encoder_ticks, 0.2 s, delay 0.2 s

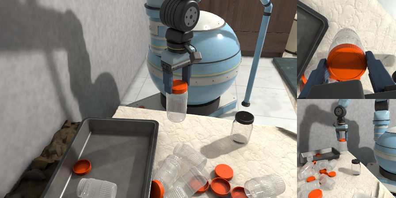R joints -86 46 -32 123 57 28 94, 423 456 213, 0 0 -100, -100 -8 0, 65. Camera 833 977 618, -41 -71 -57, -85 52 -4
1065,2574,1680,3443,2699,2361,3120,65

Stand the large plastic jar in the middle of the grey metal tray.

1152,2580,1686,3370,2603,2401,2969,55
